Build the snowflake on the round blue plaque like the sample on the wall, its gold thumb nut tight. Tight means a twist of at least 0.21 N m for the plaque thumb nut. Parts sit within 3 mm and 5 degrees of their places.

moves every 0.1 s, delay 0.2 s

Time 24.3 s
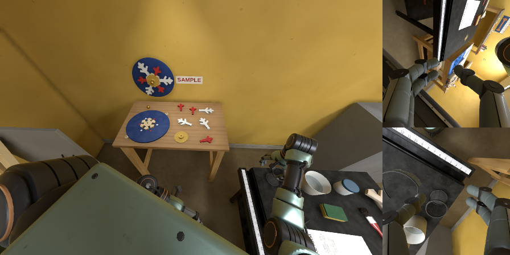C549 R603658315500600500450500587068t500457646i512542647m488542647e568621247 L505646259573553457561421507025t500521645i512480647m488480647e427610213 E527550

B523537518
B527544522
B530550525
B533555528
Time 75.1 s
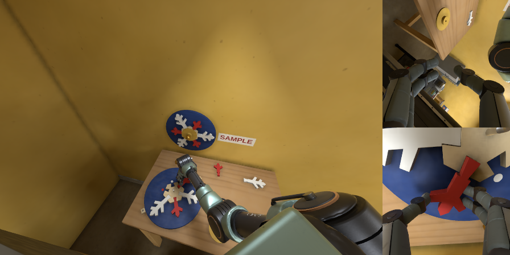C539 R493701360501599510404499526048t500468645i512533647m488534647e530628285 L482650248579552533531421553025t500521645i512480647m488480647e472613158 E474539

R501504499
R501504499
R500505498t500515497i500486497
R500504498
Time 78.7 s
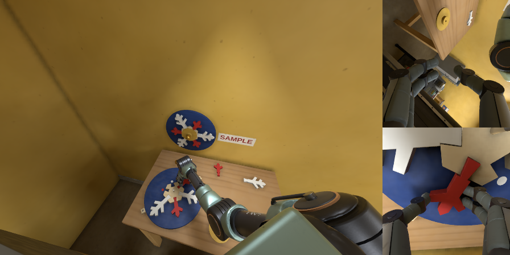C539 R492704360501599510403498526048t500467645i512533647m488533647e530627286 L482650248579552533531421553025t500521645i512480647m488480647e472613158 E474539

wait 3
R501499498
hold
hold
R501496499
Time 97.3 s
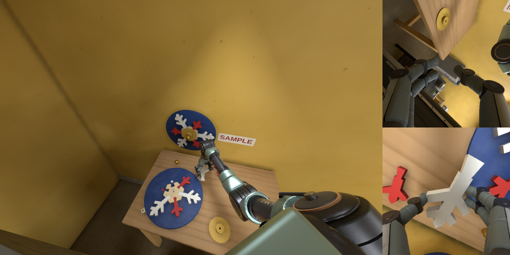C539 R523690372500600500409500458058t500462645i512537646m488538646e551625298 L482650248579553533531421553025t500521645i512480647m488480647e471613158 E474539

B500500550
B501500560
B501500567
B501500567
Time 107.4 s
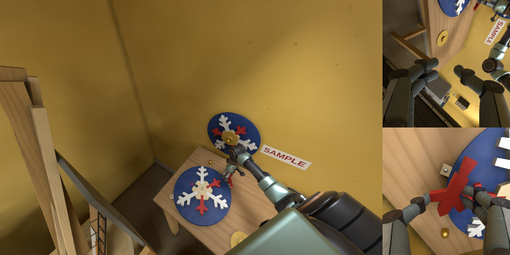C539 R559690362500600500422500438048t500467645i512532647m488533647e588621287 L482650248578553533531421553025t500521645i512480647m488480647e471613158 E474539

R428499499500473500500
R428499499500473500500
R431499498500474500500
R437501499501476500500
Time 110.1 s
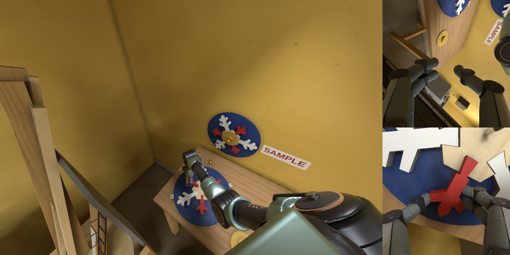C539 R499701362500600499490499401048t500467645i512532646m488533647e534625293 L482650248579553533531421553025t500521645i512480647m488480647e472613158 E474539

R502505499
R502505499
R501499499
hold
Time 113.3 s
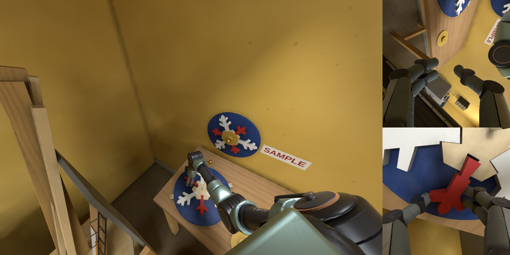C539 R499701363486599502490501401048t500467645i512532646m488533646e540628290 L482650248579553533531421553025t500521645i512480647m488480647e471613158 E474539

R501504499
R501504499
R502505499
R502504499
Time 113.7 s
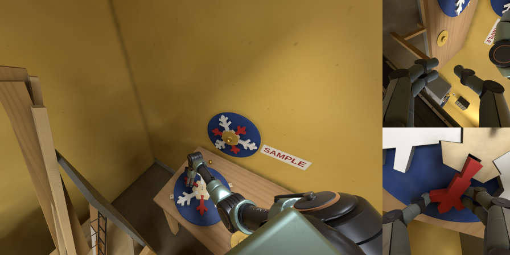C539 R499703363486599502490501401048t500467645i512532646m488533646e539628291 L482650249579552533531421553025t500521645i512480647m488480647e471613159 E474539

R500499499
hold
R500499500
hold
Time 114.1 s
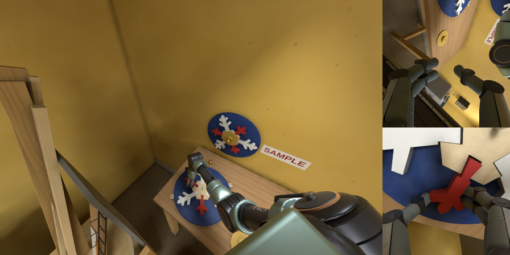C538 R499704363486599502490501401048t500467645i512532646m488533646e539628291 L482650249579552533531421553025t500521645i512480647m488480647e472613159 E474539

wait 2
R500495500
R500490501
R500488500
R500488500
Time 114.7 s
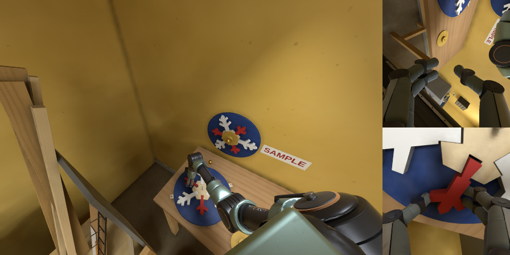C539 R499704363486599502490501401048t500467645i512532646m488533646e539628291 L482650248579552533531421553025t500521645i512480647m488480647e472613158 E474539

hold
R500497499
hold
hold
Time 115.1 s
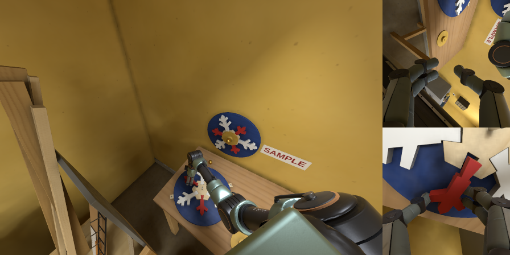C539 R499700363486599502490501401048t500467645i512532646m488533646e540628290 L482650248579553533531421553025t500521645i512480647m488480647e471613158 E474539

hold
R500499499500500501500
R501500498500500504500
R503500498501500506500
R503501498501500505500
R502502499
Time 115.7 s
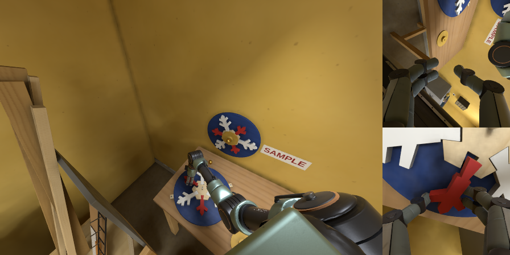C539 R498700363485599502490501401048t500467645i512532646m488533646e541628290 L482650248579552533531421553025t500521645i512480647m488480647e472613158 E474539

R500504499
R500504499
R500504499
R500504499
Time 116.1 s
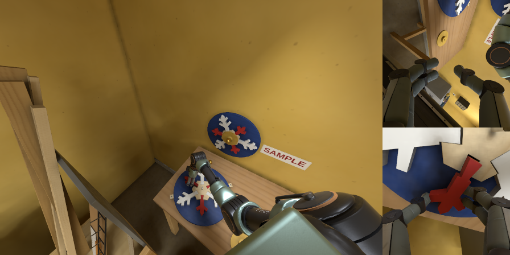C539 R499701363480598503490501401048t500467645i512532646m488533646e543629290 L482650248578553533531421553025t500521645i512480647m488480647e471613158 E474539

R500504499
R501505499
R501504499
R502504499
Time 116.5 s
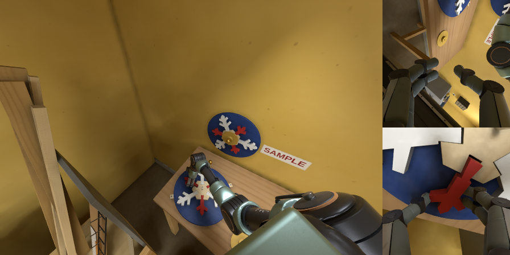C539 R499703363480598503490501401048t500467645i512532646m488533646e543629290 L482650249579552533531421553025t500521645i512480647m488480647e472613158 E474539

R500499499
hold
R500499500
hold
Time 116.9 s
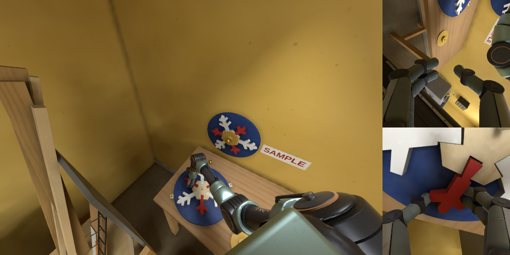C538 R499704363480598503490501401048t500467645i512532646m488533646e542629291 L482650249579552533531421553025t500521645i512480647m488480647e471613159 E474539

hold
hold
R500495500
R499492501
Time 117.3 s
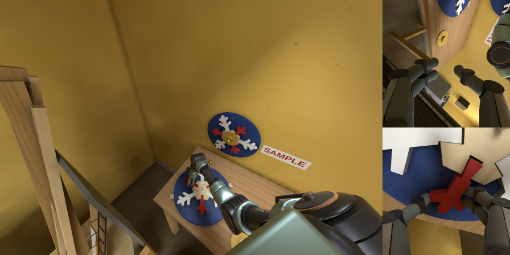C539 R499704362480598503490501401048t500467645i512532646m488533646e542629290 L482650248579553533531421553025t500521645i512480647m488480647e471613158 E474539

R499490501
R499490500
R500493499
hold
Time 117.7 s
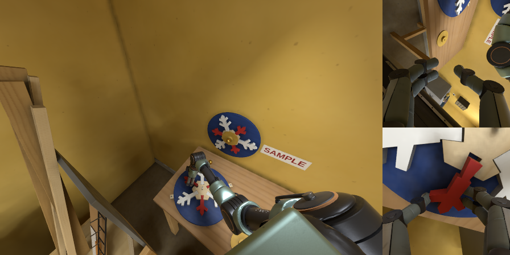C539 R499701363480598503490501401048t500467645i512532646m488533646e542629290 L482650248579553533531421553025t500521645i512480647m488480647e471613158 E474539

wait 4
R501500498
R502502498
R502504498
R501504499
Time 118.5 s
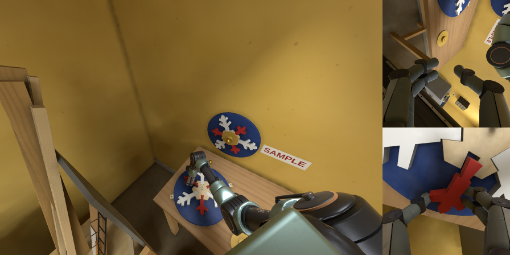C539 R499700363480598503490501401048t500467645i512532646m488533646e543629290 L482650248579553533531421553025t500521645i512480647m488480647e471613158 E474539

R500504499
R500504499
R500504499
R501504499
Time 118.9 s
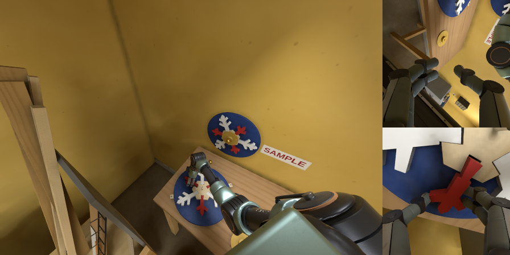C539 R499702363480598503490501401048t500467645i512532646m488533646e543629290 L482650248579553533531421553025t500521645i512480647m488480647e471613158 E474539

R501504499
R502504499
R501499499
hold
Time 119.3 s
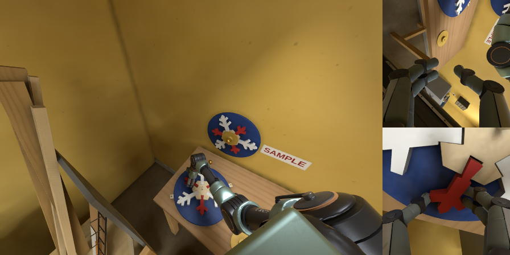C539 R499704363480598503490501401048t500467645i512532646m488533646e542629290 L482650249579552533531421553025t500521645i512480647m488480647e471613158 E474539

R500499500
hold
hold
hold
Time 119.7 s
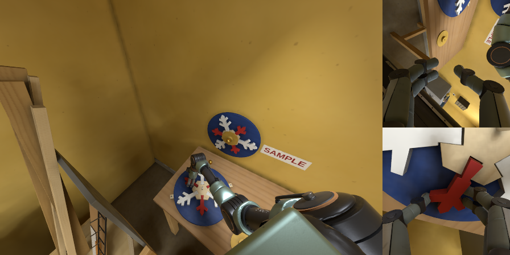C539 R499704362480598503490501401048t500467645i512532646m488533646e542629290 L482650248579553533531421553025t500521645i512480647m488480647e471613158 E474539

R499495500
R499492501
R499490501
R500490500
hold
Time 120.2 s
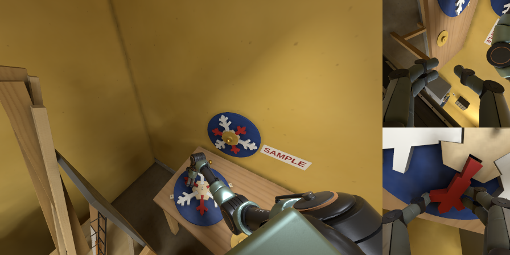C539 R499702363480598503490501401048t500467645i512532646m488533646e542629290 L482650248579553533531421553025t500521645i512480647m488480647e471613158 E474539

R501497498
hold
hold
hold
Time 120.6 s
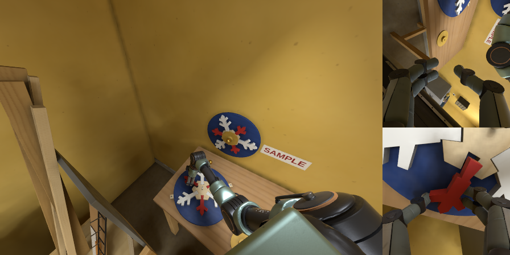C539 R499700363480598503490501401048t500467645i512532646m488533646e543629290 L482650248579553533531421553025t500521645i512480647m488480647e471613158 E474539

R501500499500499502500
R501500498501499503500
R501501498
R501501498501500501500
R500502499
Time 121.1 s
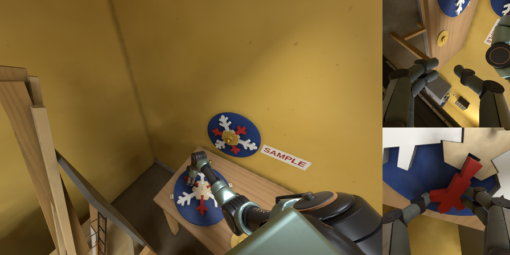C539 R499700363478597503491501400048t500467645i512532646m488533646e544629289 L482650248579552533531421553025t500521645i512480647m488480647e472613158 E474539

R500503499
R500504499
R500504499
R500504499
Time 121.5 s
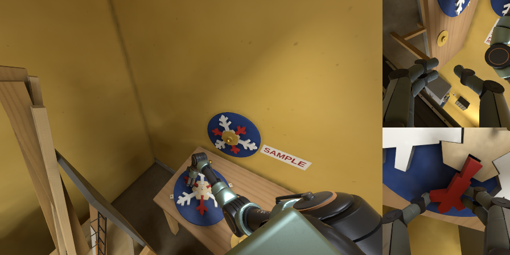C539 R499702362477597504491502400048t500467645i512532646m488533646e544629289 L482650248579553533531421553025t500521645i512480647m488480647e471613158 E474539

R501504499
R501504499
R500499499
hold
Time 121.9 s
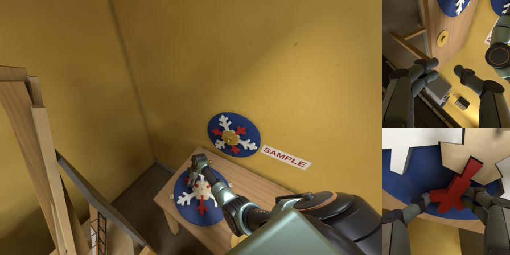C539 R499704362477597504491502400048t500467645i512532646m488533646e544629289 L482650248579553533531421553025t500521645i512480647m488480647e471613158 E474539

R500499500
hold
hold
hold
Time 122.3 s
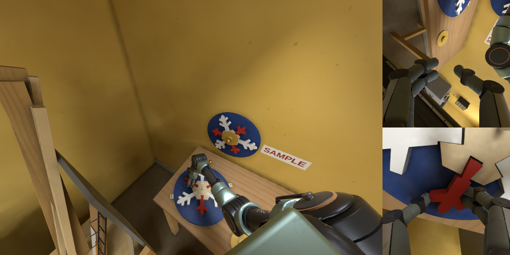C539 R499704362477597504491502400048t500467645i512532646m488533646e544629289 L482650248579553533531421553025t500521645i512480647m488480647e471613158 E474539

R500496500
R499492501
R499490501
R499491500
R500494499
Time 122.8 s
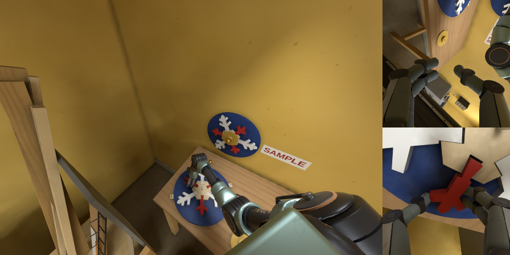C539 R499702363477597504491502400048t500467645i512532646m488533646e544629289 L482650248579553533531421553025t500521645i512480647m488480647e471613158 E474539

hold
hold
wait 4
R499499499
hold
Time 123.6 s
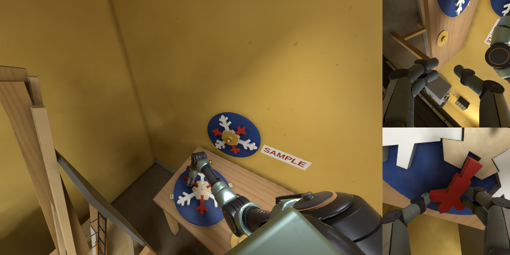C539 R498700363477597504491502400048t500467645i512532646m488533646e544629289 L482650248579553533531421553025t500521645i512480647m488480647e471613158 E474539

R500499499
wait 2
R501499499
R502500499
hold
R501501498
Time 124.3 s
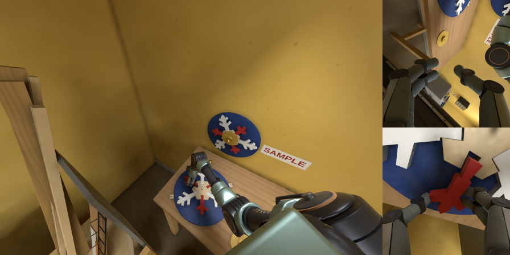C539 R498700363477597504491502400048t500467645i512532646m488533646e544629289 L482650248579553533531421553025t500521645i512480647m488480647e471613158 E474539

R501502499
R500504499
R500504499
R500504499
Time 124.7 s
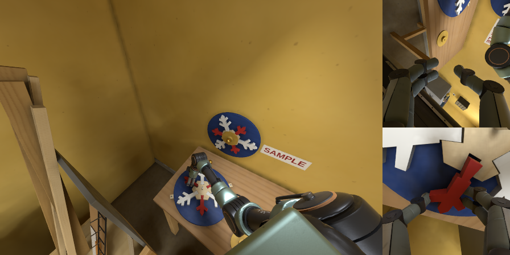C539 R499701362477597504491502400048t500467645i512532646m488533646e544629289 L482650248579553533531421553025t500521645i512480647m488480647e471613158 E474539

R501504499
R501504499
R501504499
R500499499
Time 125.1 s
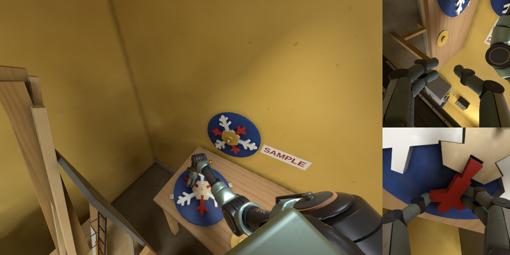C539 R499704362477597504491502400048t500467645i512532646m488533646e544629289 L482650248579552533531421553025t500521645i512480647m488480647e471613158 E474539

hold
R500499500
hold
hold
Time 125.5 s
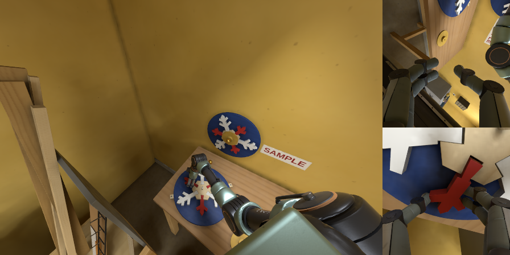C539 R499704362477597504491502400048t500467645i512532646m488533646e544629289 L482650248579553533531421553025t500521645i512480647m488480647e471613158 E474539

hold
R499496500
R498493501
R498490501
R500491500
R500493500
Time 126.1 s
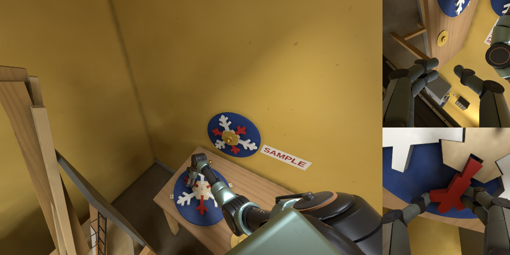C539 R498703363477597504491502400048t500467645i512532646m488533646e543629289 L482650248579553533531421553025t500521645i512480647m488480647e471613158 E474539

R499496500
hold
hold
R499499499499500499500
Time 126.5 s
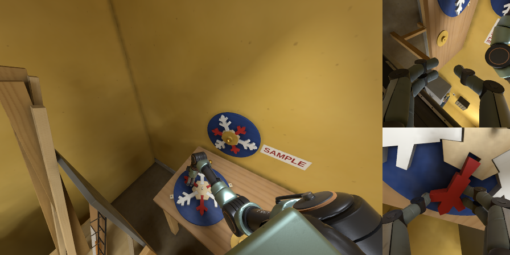C539 R498701363477597504491502400048t500467645i512533646m488534646e544629289 L482650248579553533531421553025t500521645i512480647m488480647e471613158 E474539

R500500499499500497500
R500502498498499495500
R500504498498499494500
R500505498498500495500
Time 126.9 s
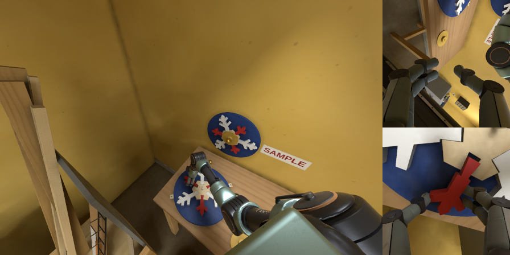C539 R498701363480598503491501400048t500467645i512532646m488533646e543629289 L482650248579553533531421553025t500521645i512480647m488480647e471613158 E474539

R500505499498500496500
R500504499499500497500
R500504499
R501503499
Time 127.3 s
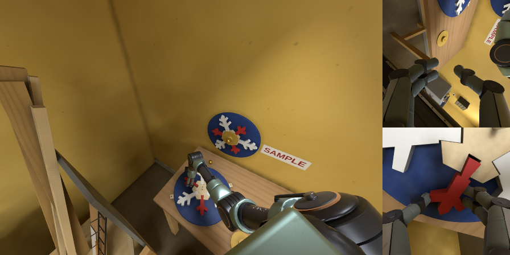C539 R499704362487599500491499400048t500467645i512532646m488533646e539627292 L482650248579553533531421553025t500521645i512480647m488480647e472613158 E474539

hold
R502502498
hold
hold
R502501499
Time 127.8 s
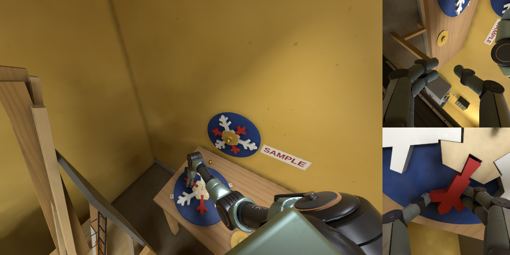C538 R499704362487599500491499400048t500467645i512532646m488533646e539627293 L482650249579552533531421553025t500521645i512480647m488480647e472613159 E474539

R502500498
hold
R503500498
hold
R503500498
R502500498
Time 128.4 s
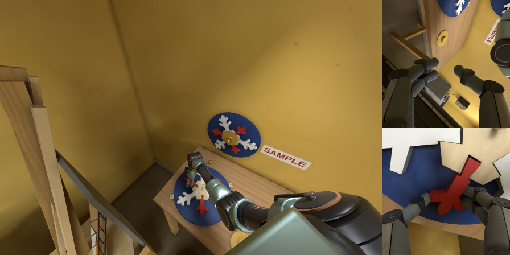C539 R499704362487599500491499400048t500467645i512532646m488533646e539627292 L482650248579552533531421553025t500521645i512480647m488480647e472613158 E474539

hold
hold
Rt500509499i500492499m500492499
Rt500502500i500499500m500499500
R502499498t500499500i500501500m500501500
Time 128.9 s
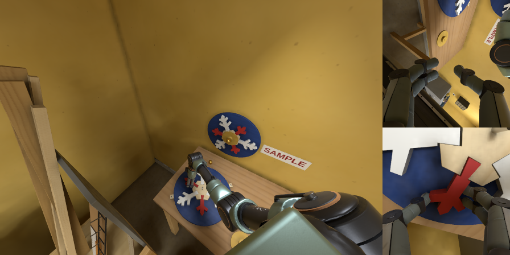C539 R499704362487599500491499400048t500467645i512532646m488533646e539627292 L482650248579552533531421553025t500521645i512480647m488480647e472613158 E474539

Rt500498499i500503500m500503500
Rt500497500i500504500m500504500
Rt500498500
Ri500503500
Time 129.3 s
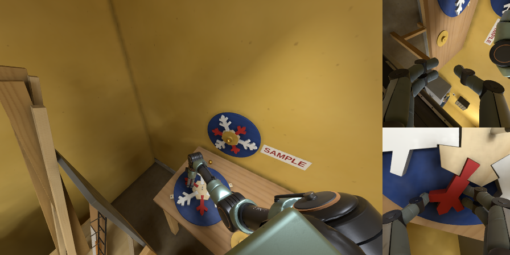C539 R500704362487599500491499400052t500464646i512533646m488534646e540628291 L482650248579552533531421553025t500521645i512480647m488480647e472613158 E474539

Ri500503500
hold
hold
R500496499
R500490499
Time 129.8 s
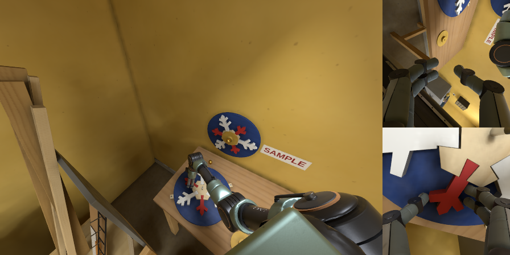C539 R500704362487599500491499400058t500462646i512537646m488537646e540628291 L482650248579553533531421553025t500521645i512480647m488480647e471613158 E474539

R503483496t500501500m500499500
R509475488500499500500t500506499i500496500m500496500
R518472477500498500500t500501500i500499501m500499500
R529475464500497500500t500507499i500494500m500495500
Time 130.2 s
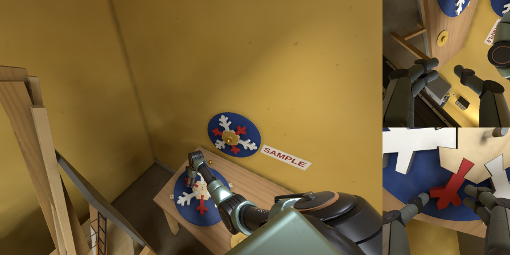C539 R501699360487599500491499400058t500463646i512538646m488537646e540628290 L482650248579552533531421553025t500521645i512480647m488480647e472613158 E474539

R538481453499497500500t500499500i500499500m500499500
R541490449499497500500i500499500
R542497448500496499500m500501500
R543500447500496498500
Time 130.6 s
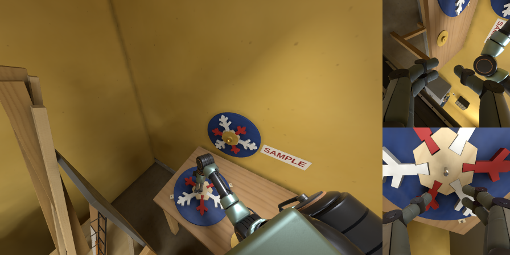C539 R513690345487599500495499400050t500467645i512534646m488534646e553634276 L482650248579552533531421553025t500521645i512480647m488480647e471613158 E474539

R543500446499496498500
R542500447499496497500
R542500448500496497500
R541500449500496496500
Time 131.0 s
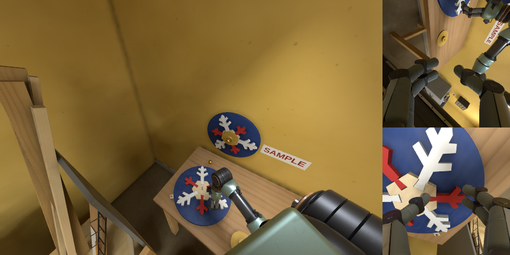C539 R531690322490599499501499400052t500465645i512534646m488534646e574633257 L482650249579552533531421553025t500521645i512480647m488480647e471613159 E474539

R541499448500496496500
R541499448500497496500
R539502450500497497500
R536507454500497497500
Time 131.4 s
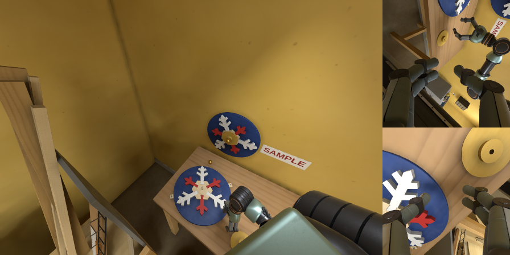C538 R549690300495600499507500400052t500465645i512534647m488534646e597619241 L482650249579552533531421553025t500521645i512480647m488480647e471613159 E474539

R528511464500497497500
R517512477
R508509489500499499500
R503505497
